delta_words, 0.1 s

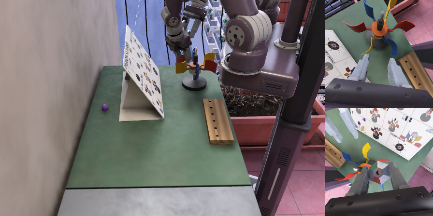R 110 537 1281, -37 84 -39, -73 0 68, 47. L 85 578 1125, 26 91 32, 75 1 -66, 46. Base. Camera 781, -1 61 79, 100 1 0

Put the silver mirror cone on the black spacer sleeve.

R right 31 down 1 near 12 ccw 14 close 6 L left 14 down 13 near 48 tipaway 1 ccw 3 tipright 1 B500500500
